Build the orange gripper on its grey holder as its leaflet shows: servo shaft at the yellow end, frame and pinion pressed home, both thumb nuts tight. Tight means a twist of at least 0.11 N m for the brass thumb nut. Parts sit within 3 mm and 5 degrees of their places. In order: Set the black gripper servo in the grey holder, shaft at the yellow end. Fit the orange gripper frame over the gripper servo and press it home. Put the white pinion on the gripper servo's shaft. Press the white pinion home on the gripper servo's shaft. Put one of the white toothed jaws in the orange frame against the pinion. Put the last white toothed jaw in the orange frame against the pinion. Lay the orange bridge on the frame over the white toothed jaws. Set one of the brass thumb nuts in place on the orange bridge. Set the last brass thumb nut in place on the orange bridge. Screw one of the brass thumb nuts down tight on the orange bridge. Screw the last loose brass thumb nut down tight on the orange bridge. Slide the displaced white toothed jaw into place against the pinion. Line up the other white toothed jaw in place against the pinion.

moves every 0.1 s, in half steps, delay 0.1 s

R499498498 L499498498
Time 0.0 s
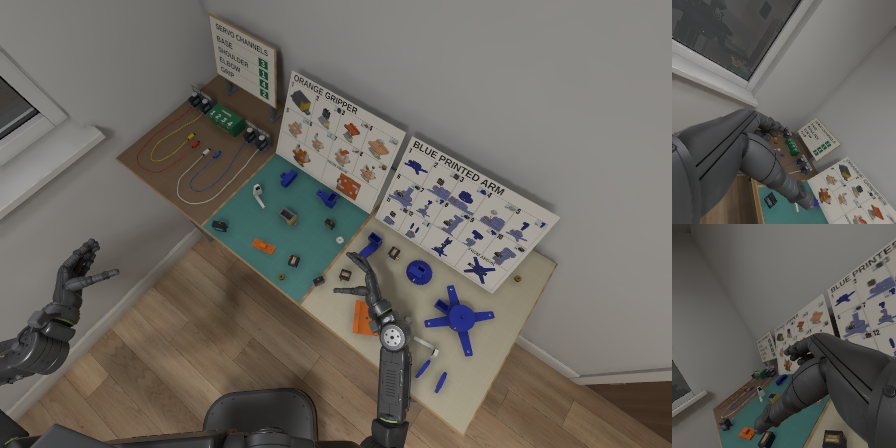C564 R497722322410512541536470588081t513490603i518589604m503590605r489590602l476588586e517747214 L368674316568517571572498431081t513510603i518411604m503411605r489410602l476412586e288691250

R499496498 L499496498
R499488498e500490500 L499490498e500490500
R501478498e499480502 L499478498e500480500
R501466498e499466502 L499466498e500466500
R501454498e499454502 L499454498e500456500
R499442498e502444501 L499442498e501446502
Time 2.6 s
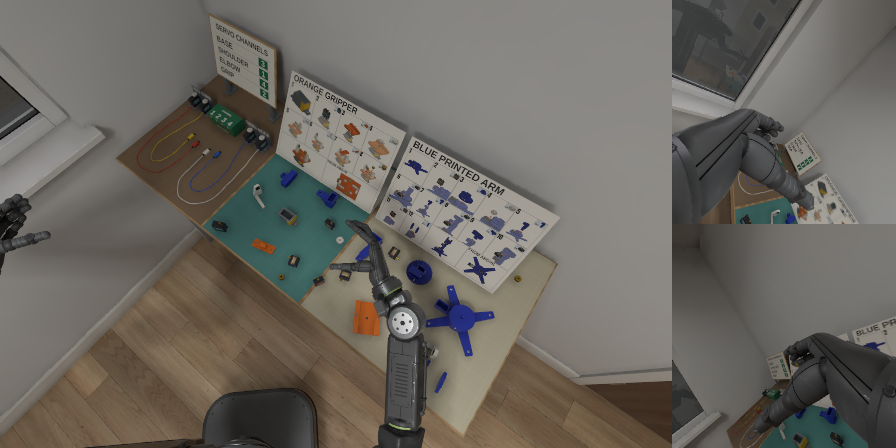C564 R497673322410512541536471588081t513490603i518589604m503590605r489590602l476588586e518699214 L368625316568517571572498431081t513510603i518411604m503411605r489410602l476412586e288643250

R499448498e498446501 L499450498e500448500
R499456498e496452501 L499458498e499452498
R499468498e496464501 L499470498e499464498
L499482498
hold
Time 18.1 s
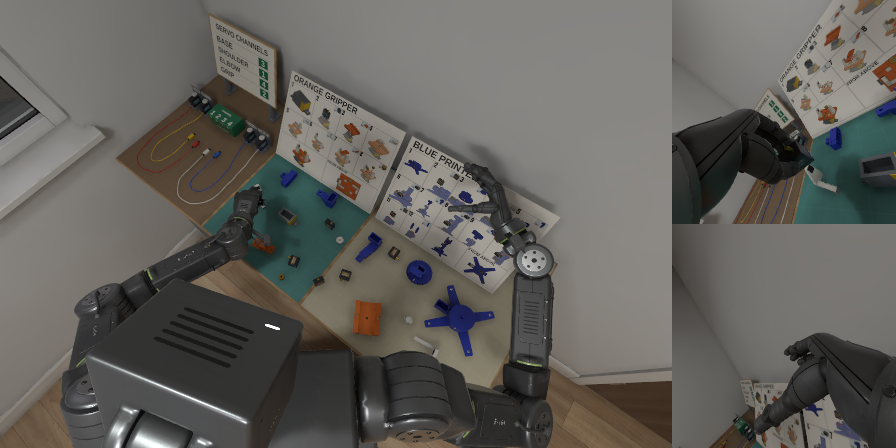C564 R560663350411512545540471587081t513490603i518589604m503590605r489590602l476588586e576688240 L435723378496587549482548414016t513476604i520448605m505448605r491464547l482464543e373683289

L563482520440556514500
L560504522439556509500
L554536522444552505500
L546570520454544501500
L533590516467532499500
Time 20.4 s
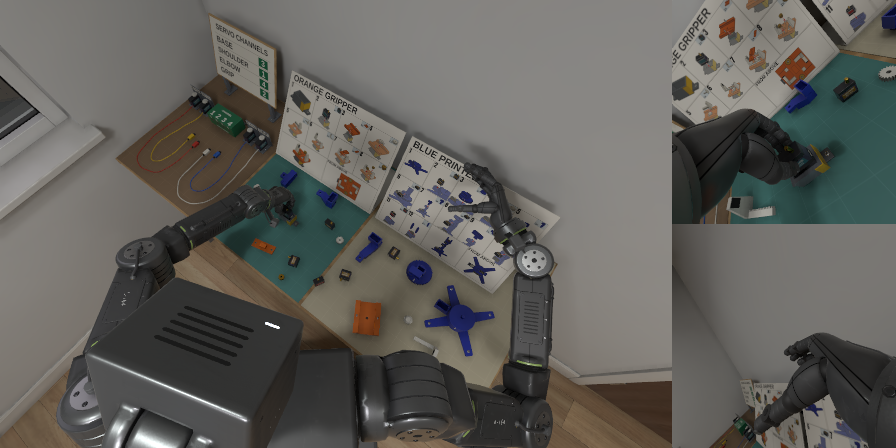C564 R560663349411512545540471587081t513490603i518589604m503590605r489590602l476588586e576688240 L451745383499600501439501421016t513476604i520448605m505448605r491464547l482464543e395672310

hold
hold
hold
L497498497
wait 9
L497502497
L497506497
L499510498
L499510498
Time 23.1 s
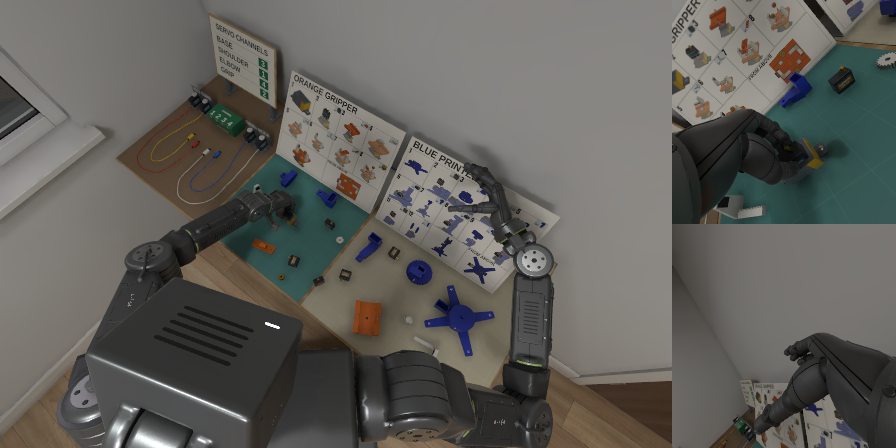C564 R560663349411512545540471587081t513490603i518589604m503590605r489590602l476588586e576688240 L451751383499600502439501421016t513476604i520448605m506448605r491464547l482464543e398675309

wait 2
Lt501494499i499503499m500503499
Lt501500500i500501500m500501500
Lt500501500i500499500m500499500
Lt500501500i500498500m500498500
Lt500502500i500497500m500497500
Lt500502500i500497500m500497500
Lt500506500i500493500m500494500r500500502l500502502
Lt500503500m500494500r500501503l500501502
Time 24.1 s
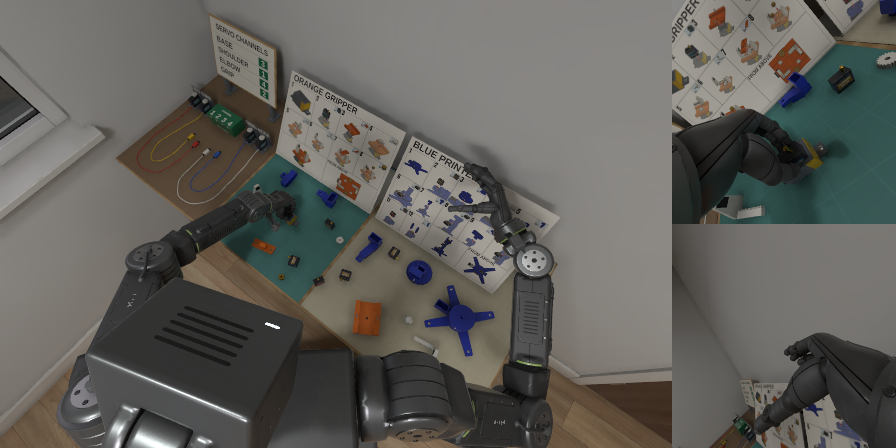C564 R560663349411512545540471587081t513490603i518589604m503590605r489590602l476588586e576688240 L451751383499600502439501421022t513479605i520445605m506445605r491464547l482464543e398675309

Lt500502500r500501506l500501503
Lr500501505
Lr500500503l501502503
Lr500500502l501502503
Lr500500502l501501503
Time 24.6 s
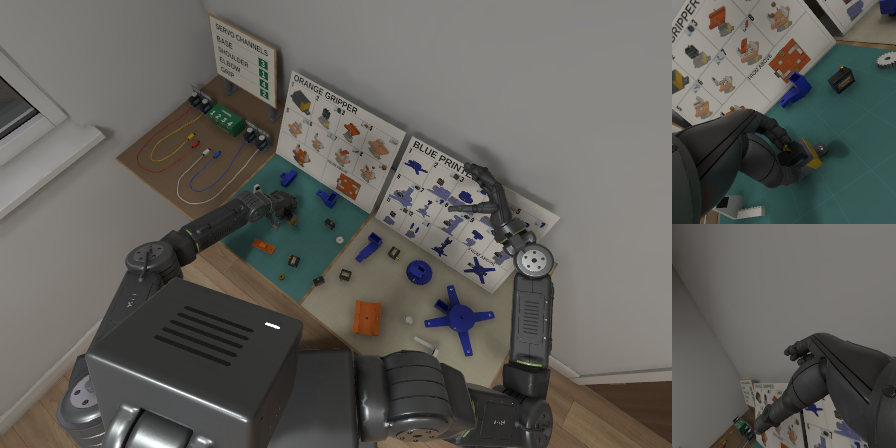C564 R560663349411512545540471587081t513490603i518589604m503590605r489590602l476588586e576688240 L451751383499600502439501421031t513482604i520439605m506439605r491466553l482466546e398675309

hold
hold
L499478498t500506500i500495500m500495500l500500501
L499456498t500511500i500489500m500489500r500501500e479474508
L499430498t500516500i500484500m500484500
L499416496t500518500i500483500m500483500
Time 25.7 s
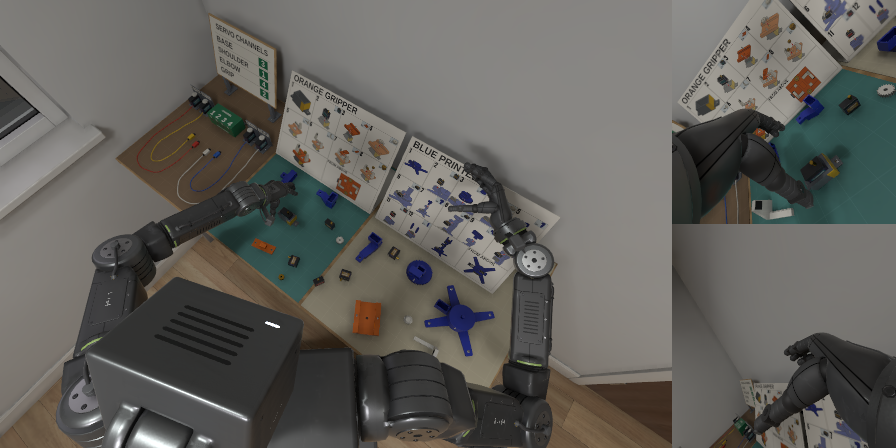C564 R560663350411512544540471587081t513490603i518589604m503590605r489590602l476588586e576688240 L452731380500599510435508424081t513509603i520412605m505411606r491467555l482467550e384666309

L515466400567538492500
L515470398570538495500
L516472396571536498500
L519474393572534502500
L524476390569534508500
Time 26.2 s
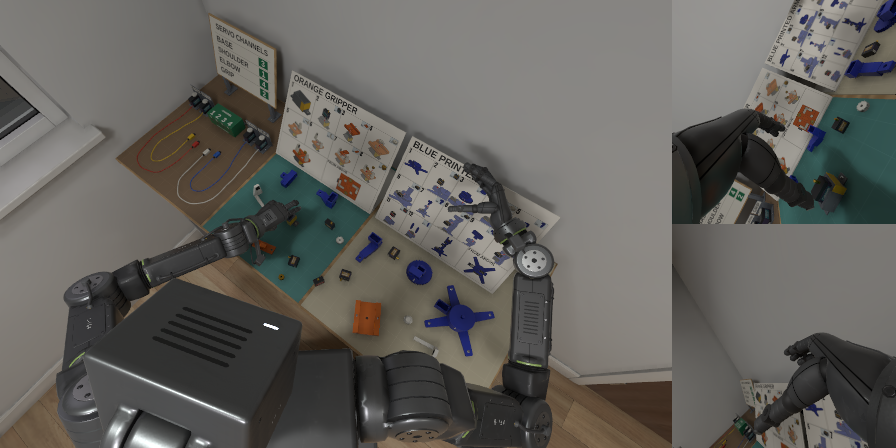C564 R560663349411512544539471587081t513490603i518589604m503590605r489590602l476588586e576688240 L455723363510586551421538452081t513510603i520412605m505411605r491467555l482467550e370678291

L543480388550532515500
L567482386525530522500
L590486391495528526500
L603490397473528529500
L609494398457528533500e570456616
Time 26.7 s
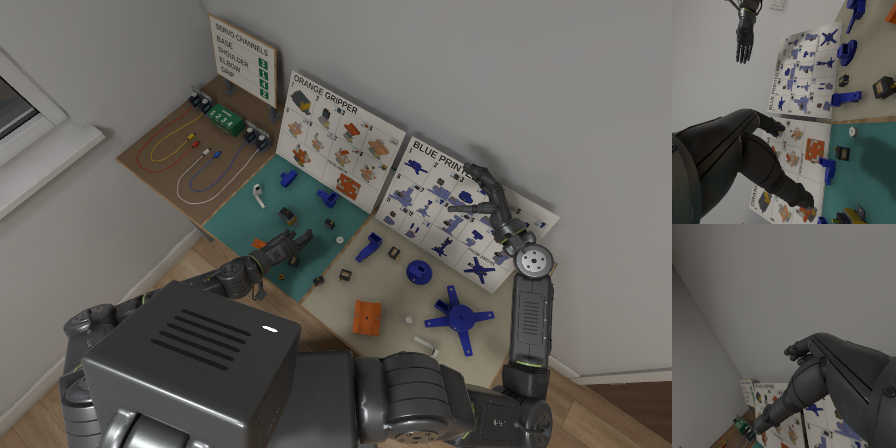C564 R560663349411512545540471587081t513490603i518589604m503590605r489590602l476588586e576688240 L468718340516571569409537483081t513510603i520412605m505411605r491467555l482467550e371685285

L609496398451528533500e592452621
L609496397447530532500e609454613
L609498398447530530500
L611504399446532528500
L608516402447532526500
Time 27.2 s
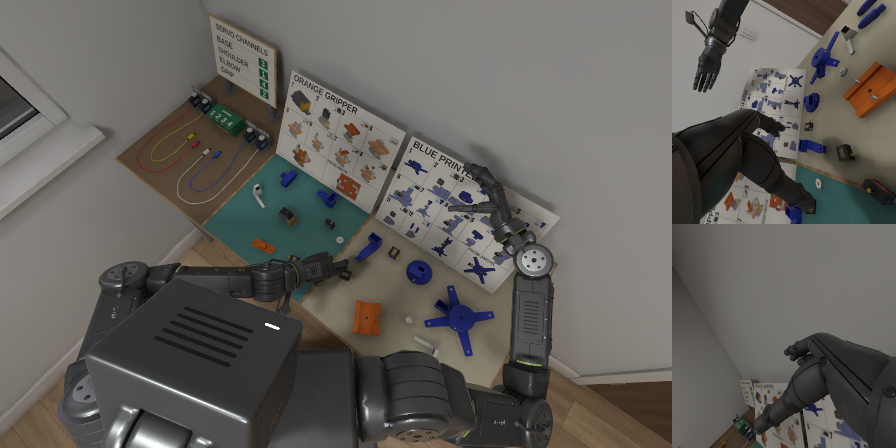C564 R560663350411512545540471587081t513490603i518589604m503590605r489590602l476588586e576688240 L488718323511590543402516491081t513510603i520412605m505411605r491467555l482467550e386679302

L602538409450530521500
L593562417453528518500
L578582431459522511500
L562594445469518507500
L540596464478510504500
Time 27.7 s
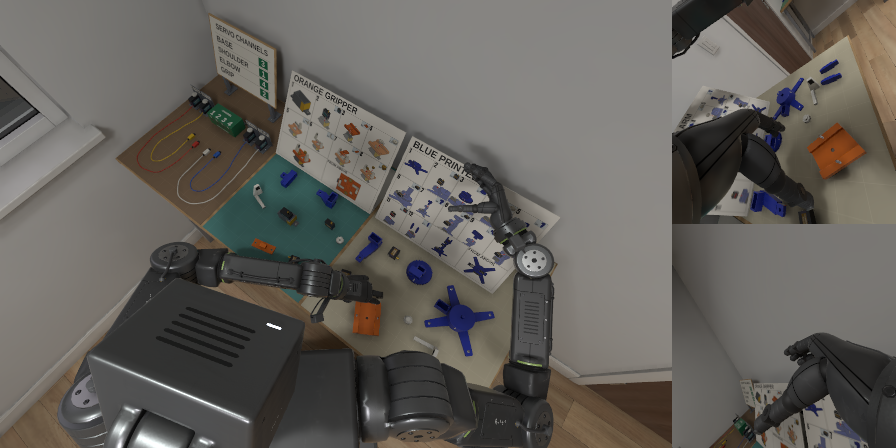C564 R561663349411512545540471587081t513490603i518589604m503590605r489590602l476588586e576688240 L508728305502600510400501508081t513510603i520412605m505411605r491467555l482467550e410678310

L523592478
L510574488494502500500
L502554494
L499530498
hold
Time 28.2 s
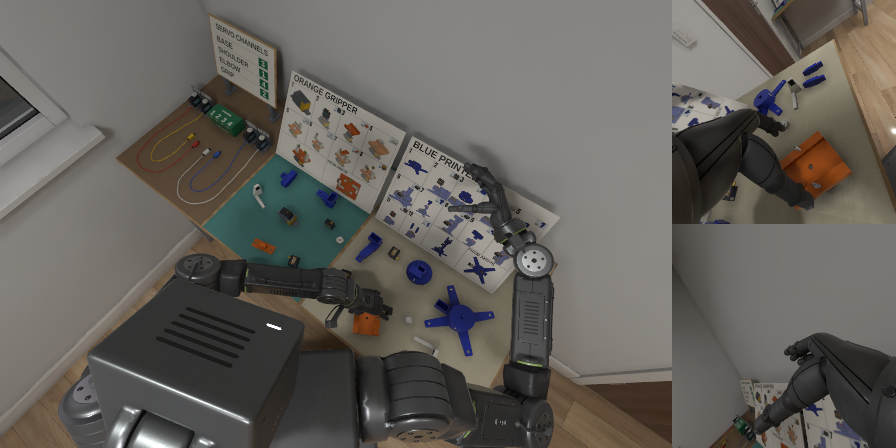C564 R560663349411512545540471587081t513490603i518589604m503590605r489590602l476588586e577688240 L514744300500600499401500513081t513510603i520412605m505411605r491467555l482467550e418684306

hold
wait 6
L499500498
L499502498
L499516498
L499532498
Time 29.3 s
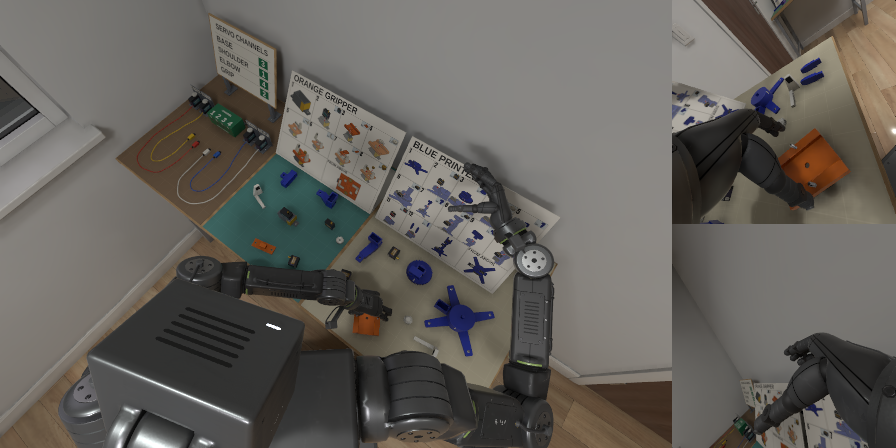C564 R560663349411512545540471587081t513490603i518589604m503590605r489590602l476588586e577688240 L514746300500600499401500513081t513510603i520412605m505411605r491467555l482467550e418685305

L499546498
L499552496
L497546495
L497536497
L497522497
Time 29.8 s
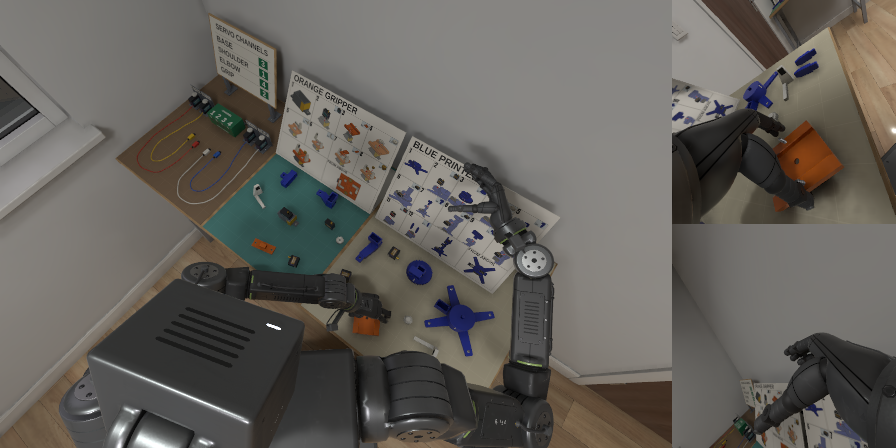C564 R560663349411512545540471587081t513490603i518589604m503590605r489590602l476588586e577688240 L514755300500600499401500513081t513510603i520412605m505411605r491467555l482467550e420688302

hold
hold
hold
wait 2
Lt500490502i500505501m500505500
Li500505501
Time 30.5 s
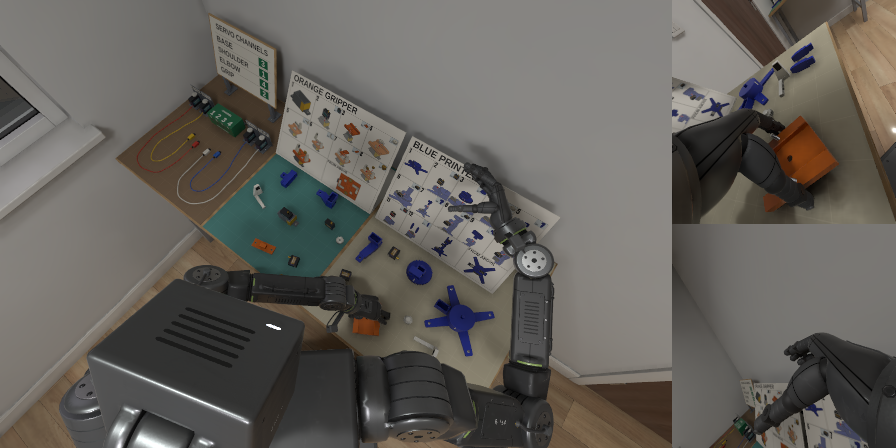C564 R560663349411512545540471587081t513490603i518589604m503590605r489590602l476588586e577688240 L513757300500600499401500513081t513510603i520413605m505411605r491467555l482467550e421689301

Lt500491501i500504500
Lt500499501i500496499m501504500
Lm501505500
hold
Lt501500500m500505500
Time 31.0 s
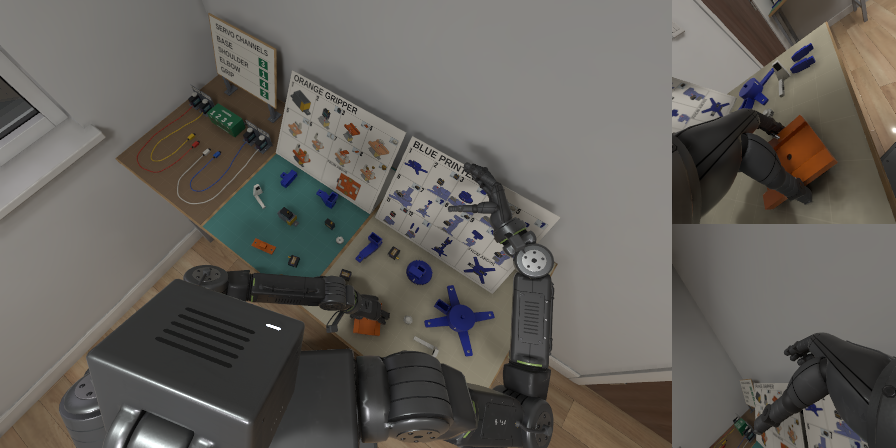C564 R560663349411512545540471587081t513490603i518589604m503590605r489590602l476588586e576688240 L513757300500600499401500513077t512506605i520414605m506419605r491467555l482467550e421689301

Lt500498501i500501500m500501500
Lt500492502i500503501m500503500r500499499l500500499
Lt500487502i500505501m500504500r500500497l501500498
Lt500487502m500506500
Li500504501m500508500r500500498l501499498
Li500504501m500509500r500500498l501500498
Lt499492501r500500498
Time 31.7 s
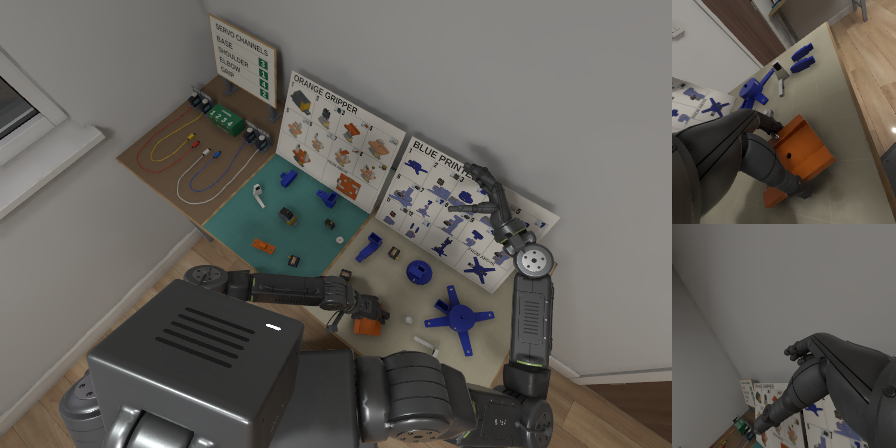C564 R560663349411512545540471587081t513490603i518589604m503590605r489590602l476588586e576688240 L513757300500600499401500513072t513502605i520416606m506418605r491466552l483467547e421689301

Lr500500498l500500498
hold
Lt500491501i500503501r500500498l500500498
L498492499
L498474499e499486512
L501452498m500507500r500499498l500499499e494478519
L501430498
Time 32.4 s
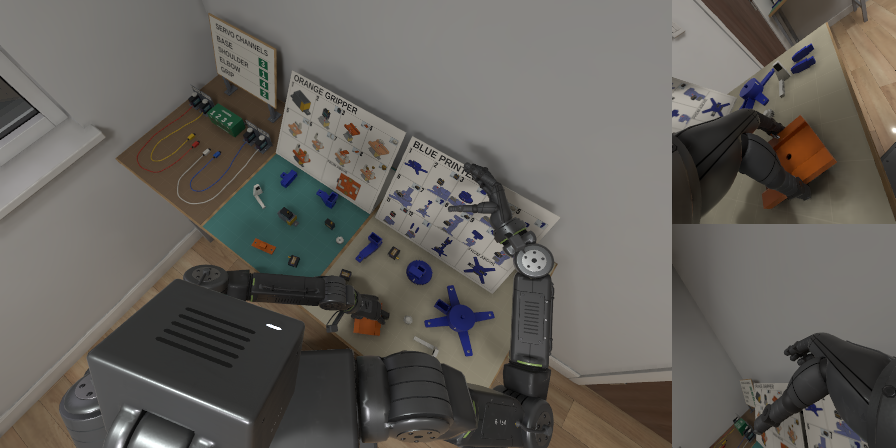C564 R560663349411512545540471587081t513490603i518589604m503590605r489590602l476588586e577688240 L513756300500600499401500513072t512503605i520417606m506420606r492467549l482467544e420688302

L498416501501496496500
L490404512500490492500
L479402527499480483500
L468400547500468473500
L457402562498456464500
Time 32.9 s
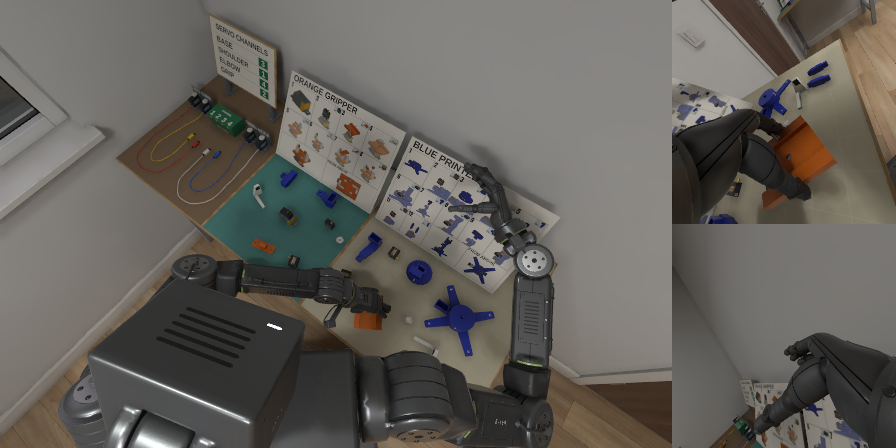C564 R561663349411512544540471587081t513490603i518589604m503590605r489590602l476588586e576688240 L513740302504600500400504508072t512503605i520417606m506420606r492466548l482466543e415684306

L450404573496448457500
L448408579491446452500
L445410582489444451500
L444412584485446450500
L444414584482446449500
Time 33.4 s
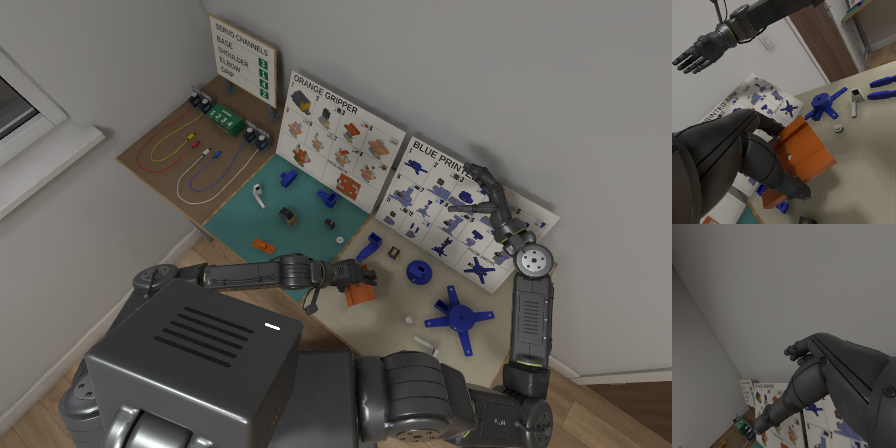C564 R560663349411512544540471587081t513490603i518589604m503590605r489590602l476588586e576688240 L505721316531595502408531476072t512503605i520417606m506420606r492466548l482466543e395686300

L444414584478448448500
L444414584476448447500
L444414584471450448500
L446414584470454447500
L446416584467456449500
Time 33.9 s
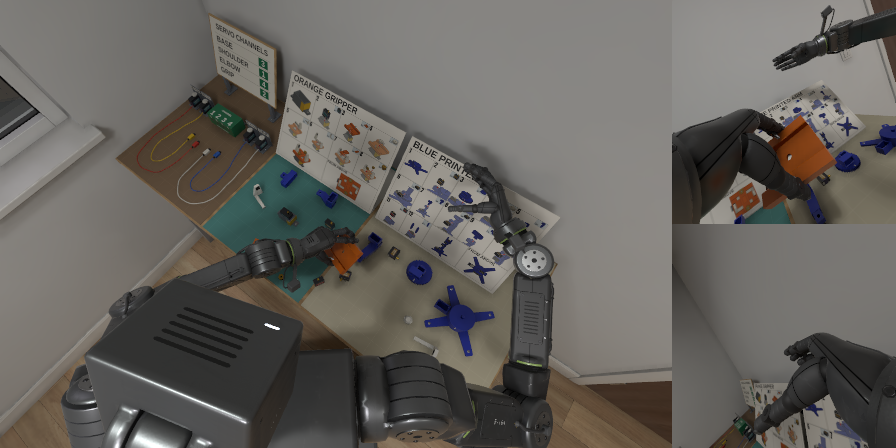C564 R560663349411512544540471587081t513490603i518589604m503590605r489590602l476588586e576688240 L495703332561579506438552441072t512503605i520417606m506420606r492466548l482466543e385692289

L449418583465460448500
L451424575464464452500
L458436565469470457500
L466448551473478465500
L475462536480484475500
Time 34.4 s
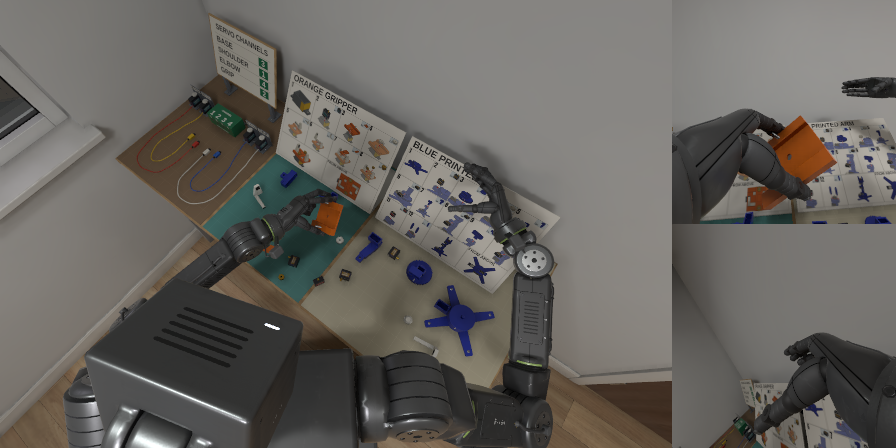C564 R560663349411512545540471587081t513490603i518589604m503590605r489590602l476588586e576688240 L486687348582557508474550417072t512503605i520417606m506420606r492466548l482466543e386696284

L483476522488490484500
L490488512
L494494505497498495500
hold
hold
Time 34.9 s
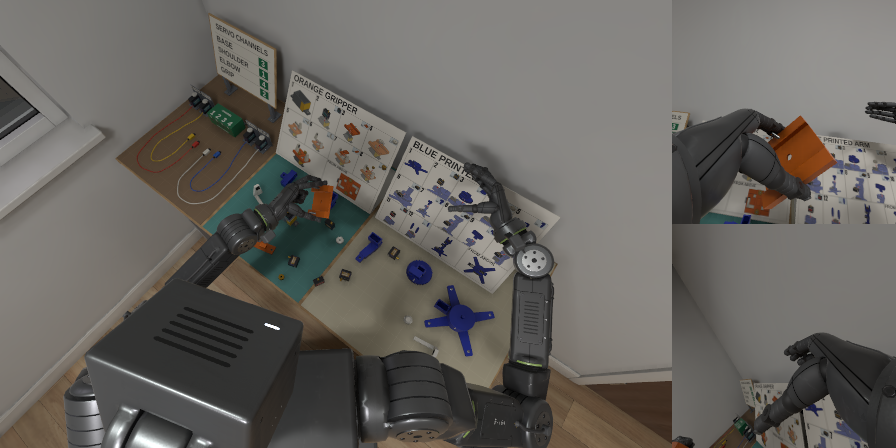C564 R560663349411512545540471587081t513490603i518589604m503590605r489590602l476588586e576688240 L483681353587548510485544412072t512503605i520417606m506420606r492466548l482466543e387697283

hold
L491510508502500509500
L483524522503502520500
L469546541504504537500
L455564560504508551500t501490502i499503501r500499499l500499499
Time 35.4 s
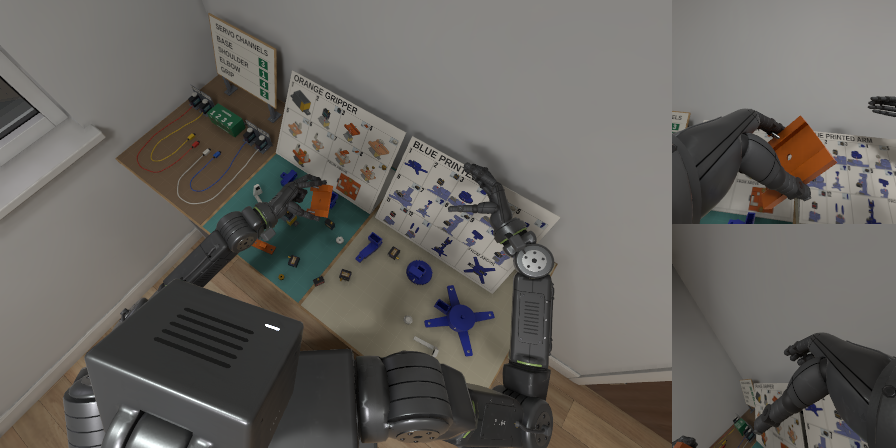C564 R560663349411512545540471587081t513490603i518589604m503590605r489590602l476588586e576688240 L482684355585552509483544412072t512503605i520417606m506420606r492466548l482466543e386696284

L445578574505510562500
L439584580505510568500
L436586583505512570500
L436588583502512571500
L438588584500514571500
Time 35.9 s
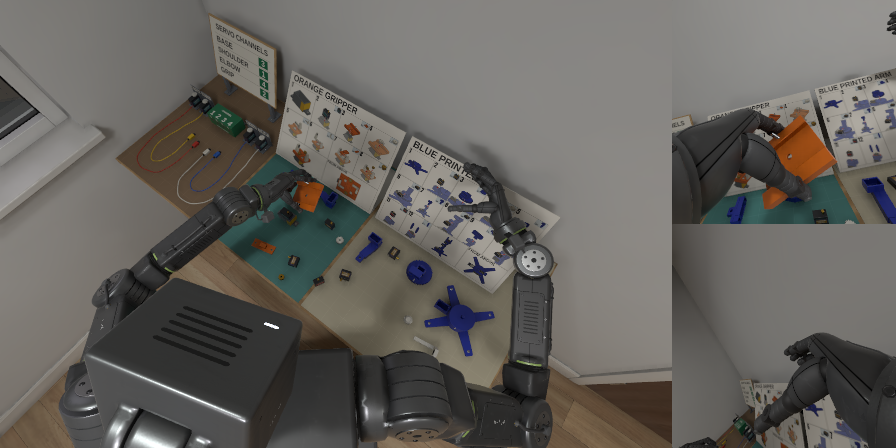C564 R560663350411512545540471587081t513490603i518589604m503590605r489590602l476588586e576688240 L470703372552585505457531415073t513503605i519417606m506420606r492465547l482465543e382679299

L440590583500514571500
L441590581498514570500
L445590575497514566500
L456586558497512551500
L470578539500508535500
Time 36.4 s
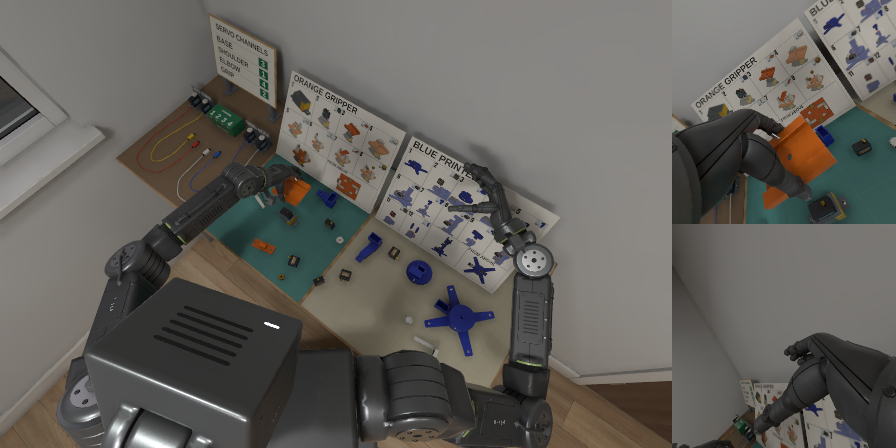C564 R560663350411512545540471587081t513490603i518589604m503590605r489590602l476588586e576688240 L458721387513599500441508420073t513503605i519417606m506420606r492465547l482465543e390672309

L484564518500504521500
L492546506
L496528499
hold
L499504498t499490502i500503501r500499500
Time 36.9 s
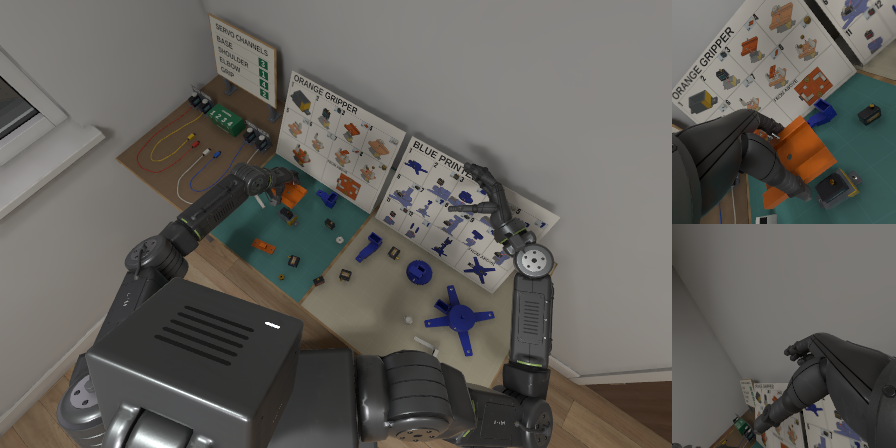C564 R560663349411512545540471587081t513490603i518589604m503590605r489590602l476588586e576688240 L455732390501600499438500421073t513503605i519417606m506420606r492465547l482465543e400672311

hold
hold
hold
hold
L496508484e490502497
L494520471501500498500e479508492
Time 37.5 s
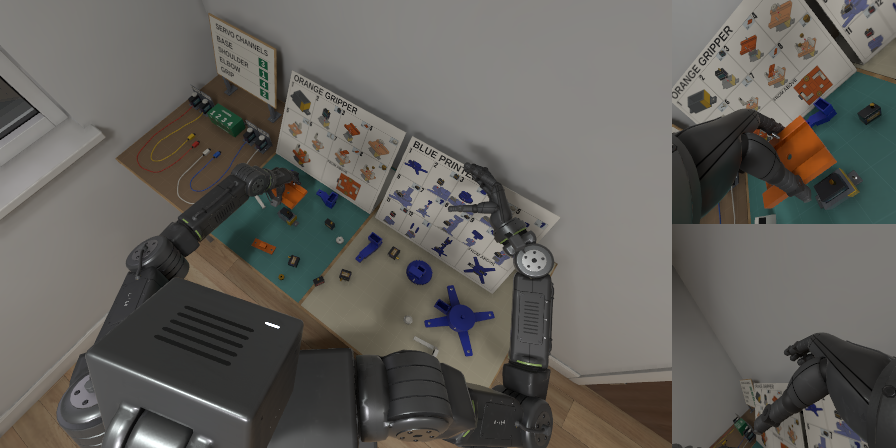C564 R560663349411512545540471587081t513490603i518589604m503590605r489590602l476588586e576688240 L455732390501600500438500421074t512504605i519416606m506419606r492464547l482465543e400672311

L491534458
L489542451
L491544454501500498500
L492542464
L497536476
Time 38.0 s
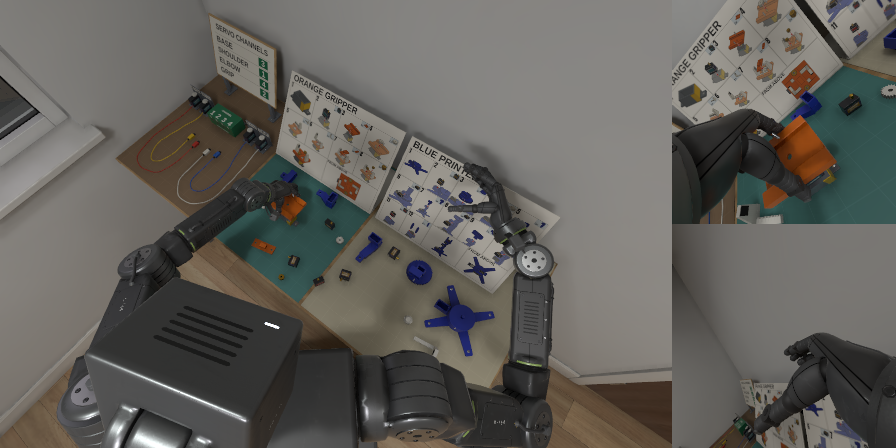C564 R560663349411512544540471587081t513490603i518589604m503590605r489590602l476588586e576688240 L454739383502600500438501421074t512504605i519416606m506419606r492464547l482465543e395676308

L497528489
L498518493
hold
hold
L499498498501500498500
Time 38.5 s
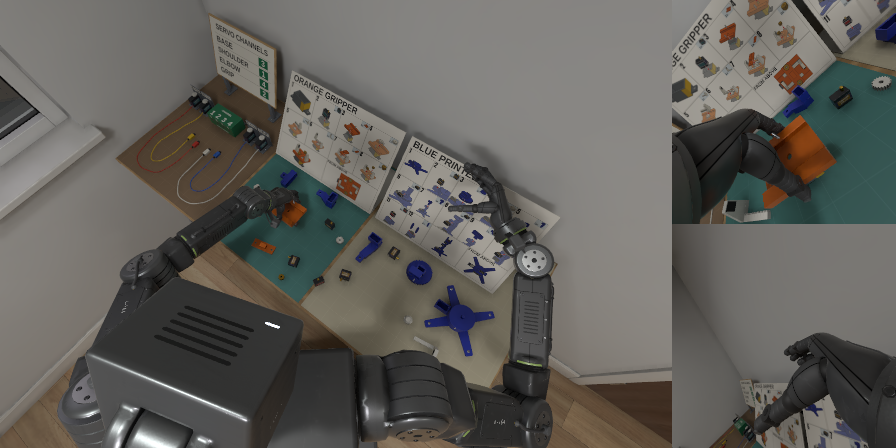C564 R560663350411512545540471587081t513490603i518589604m503590605r489590602l476588586e576688240 L453744381502600500438501421074t512504605i519416606m506419606r492464547l482465543e395678306

hold
hold
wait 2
L497498497499498502500
hold
hold
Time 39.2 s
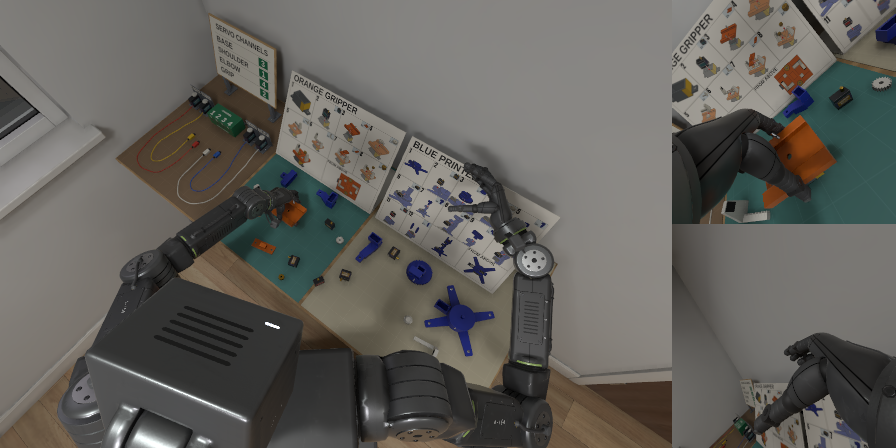C564 R560663349411512545540471587081t513490603i518589604m503590605r489590602l476588586e576688240 L453744381502600500439501421074t512504605i519416606m506419606r492464547l482465543e395679306

hold
hold
hold
L499498498
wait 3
L499500498501502498500
L499502498
L499506498
L499510498
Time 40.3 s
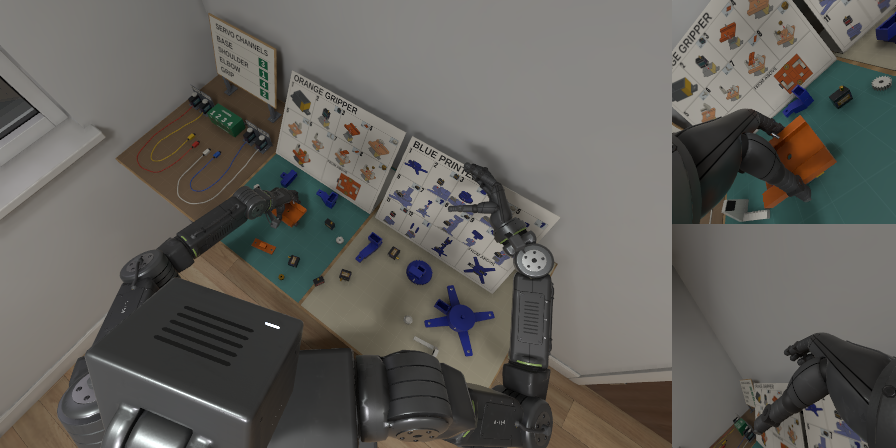C564 R560663349411512545540471587081t513490603i518589604m503590605r489590602l476588586e576688240 L453744381502600500439501421074t512503605i519416606m506419606r492464547l482465543e395679306

L497512497
L499498498
hold
hold
hold
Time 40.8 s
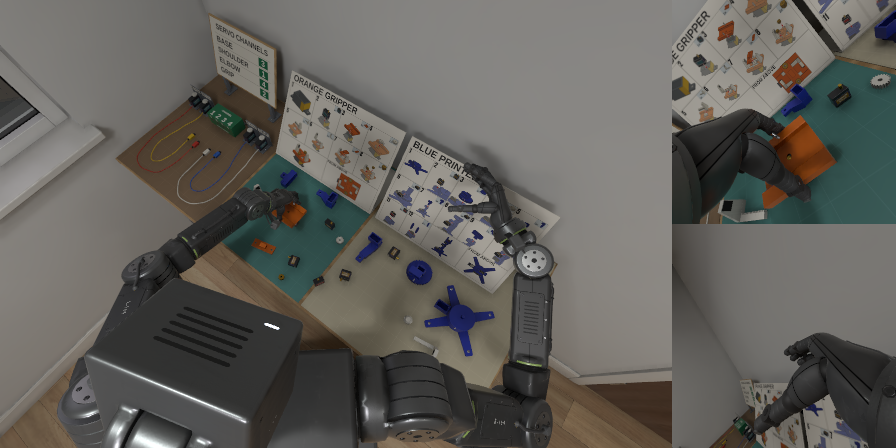C564 R560663350411512545540471587081t513490603i518589604m503590605r489590602l476588586e576688240 L453745381502600500438501421074t512504605i520416606m506419606r492464547l482465543e395679306

hold
hold
L497492497
L495490496499500502500
L494490498
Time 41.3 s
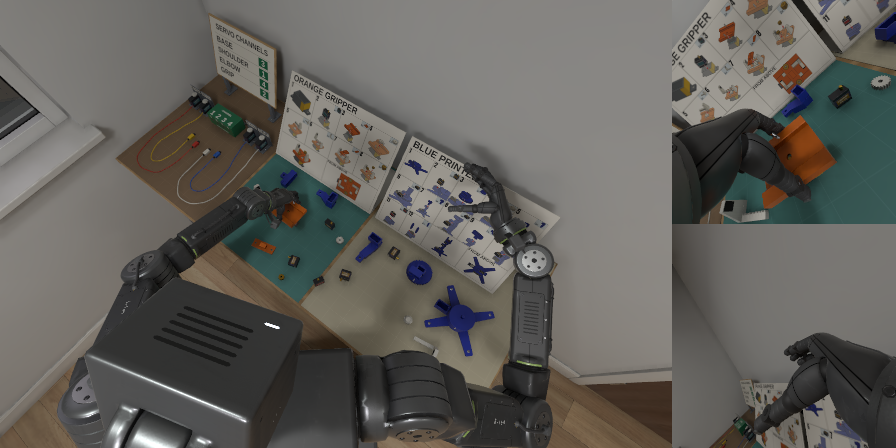C564 R560663349411512545540471587081t513490603i518589604m503590605r489590602l476588586e576688240 L453745381502600500438501421074t512504605i520416606m506419606r492464547l482465543e395679306

L497492497
hold
hold
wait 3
L496500499
L496502499502498499500
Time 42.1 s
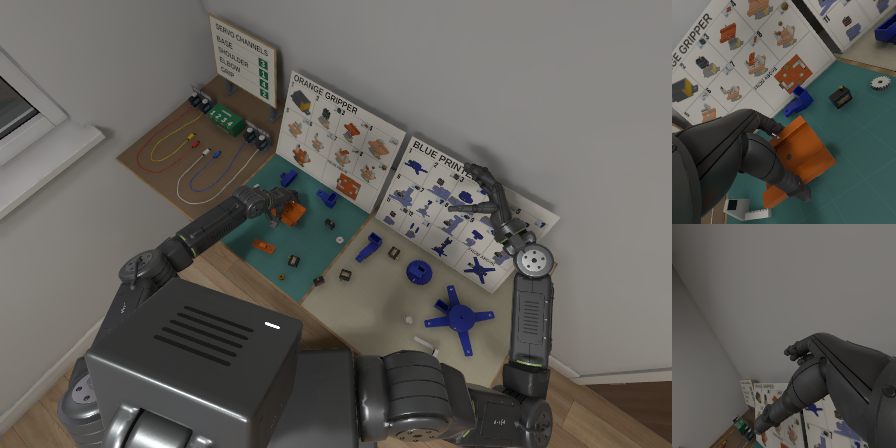C564 R560663349411512545540471587081t513490603i518589604m503590605r489590602l476588586e576688240 L453744381501600500438500421074t512504605i520416606m506419606r492464547l482465543e394678306

L496506499
L497508497t501490502i500503501m499507500
L497510497
L499512498500500500500
L499514498
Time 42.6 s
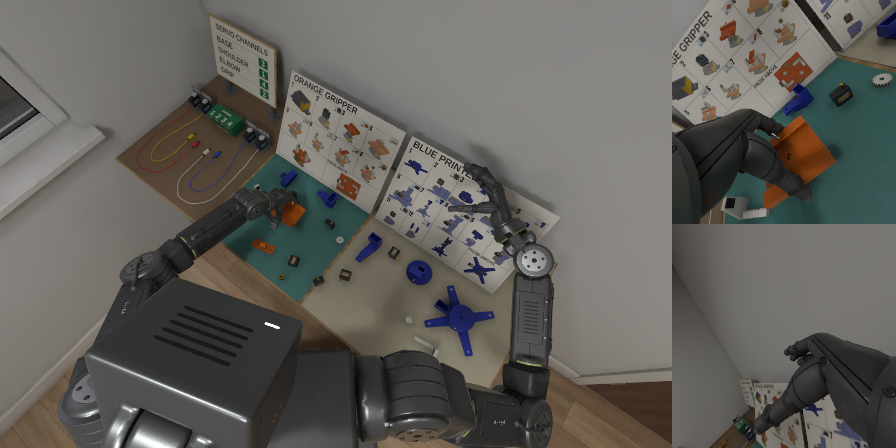C564 R560663349411512545540471587081t513490603i518589604m503590605r489590602l476588586e576688240 L453745381502600500439501421074t513504605i520416606m505419606r492464547l482465543e394679306

L499514498
L499510498
L499506498
Lt499491501m500508500
hold
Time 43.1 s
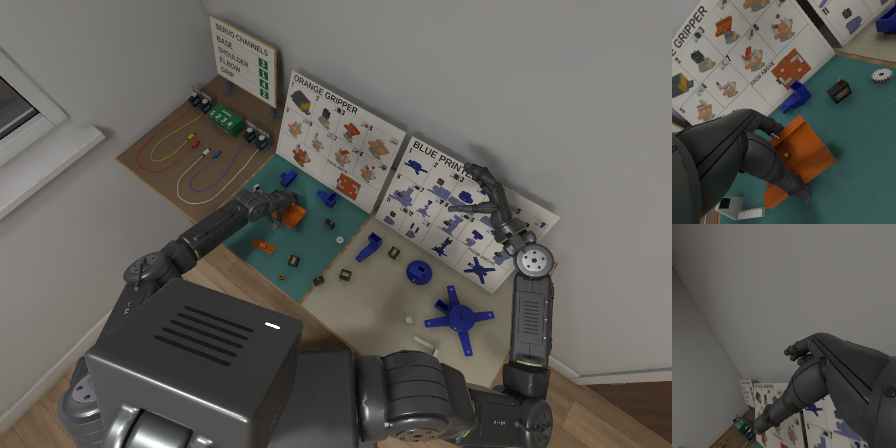C564 R560663349411512545540471587081t513490603i518589604m503590605r489590602l476588586e576688240 L453748381502600500439501421074t513504605i519416606m505419606r492464547l482465543e396680305

hold
L499502498t500480501i500509502m500513499r499500501l500500501
L497504497t501464499i499517503m500520498
L497508497t501458496i499520502m500523496
L497512497i499520502m500523497
L497514497r500500499l500500499
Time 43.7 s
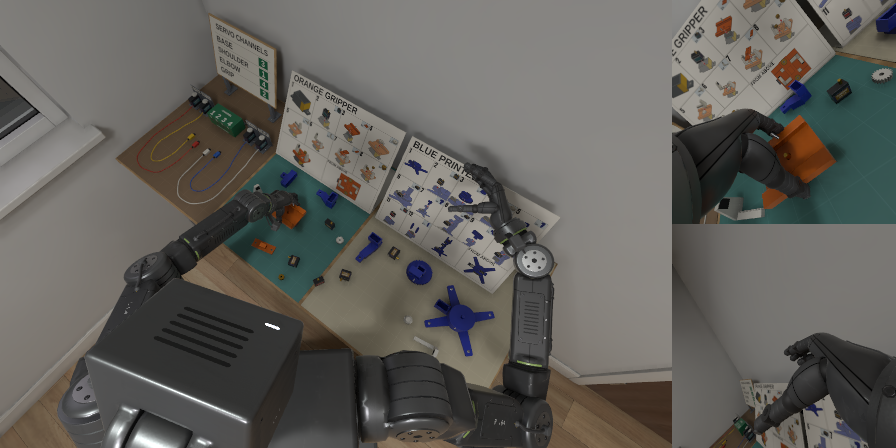C564 R560663349411512545540471587081t513490603i518589604m503590605r489590602l476588586e576688240 L453748381502600500439502421070t512501605i519418606m505420606r491464548l481465543e396680305

L497516497t502458496
L497520497
L497522497
L497526497t503457495m499522497
L497528497
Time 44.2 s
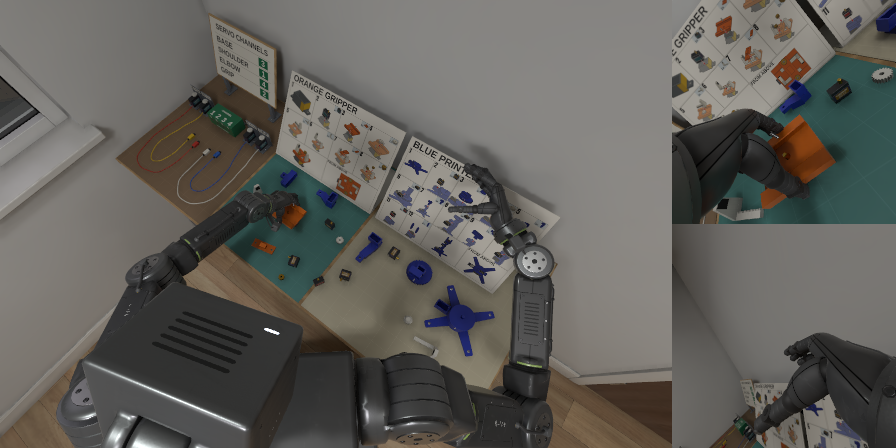C564 R560663349411512545540470587081t513490603i518589604m503590605r489590602l476588586e576688240 L453748381502600501439502421069t512501605i519419607m506420606r491464547l481465543e397680305

hold
R497500503 L498500499
hold
hold
L496502499500500500500
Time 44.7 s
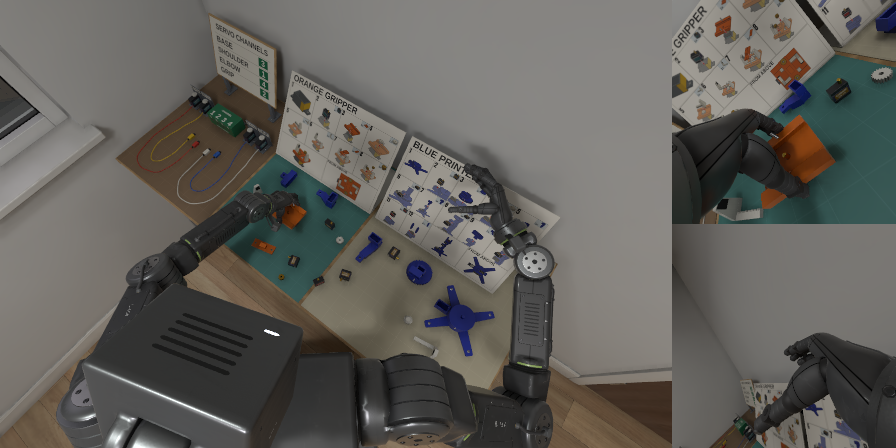C564 R560663349411512545540470587081t513490603i518589604m503590605r489590602l476588586e576688240 L453748381502600501439502421069t512501605i519419607m505420606r491464547l481465543e397680306

hold
hold
L498498499
hold
hold
hold
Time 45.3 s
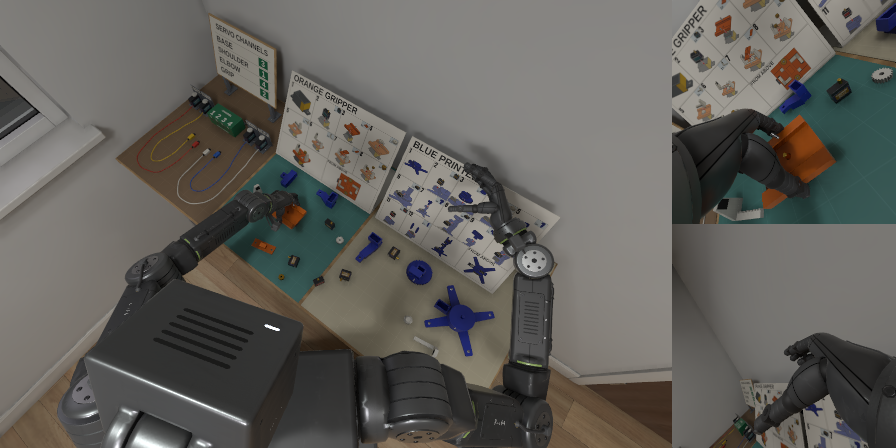C564 R560663349411512545540471587081t513490603i518589604m503590605r489590602l476588586e576688240 L453748381502600500439502421069t512501605i519419607m505420606r491464547l481465543e397680305

L499498498
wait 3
Lt501467498i499514501m500516498
Lt500489501i500505501m500506500
Lt500501500i500499500m500499500
Lt500501500m500499500
Lt500501500i500499500m500498500
Lt500501500m500498500
Lt500503499i500499499m500494500r500501501l500500501
Lt501505499i500497499m500493500r500502503
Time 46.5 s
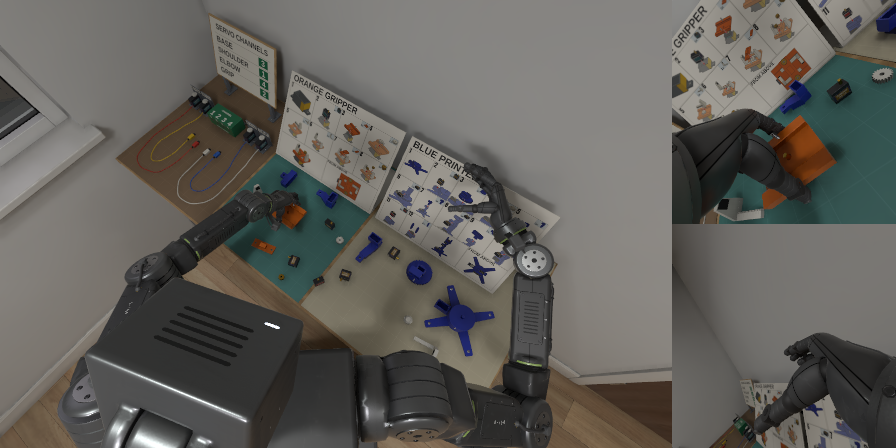C564 R560663349411512545540471587081t513490603i518589604m503590605r489590602l476588586e576688240 L453748381502600500439502421077t512505605i520416606m505417606r491464547l481465543e396680305

Lt501505499i500495499r500501505l500501503
Li500493498l501502505
Li500496499r500500502
Lr500500502l501500503
Ll501500501
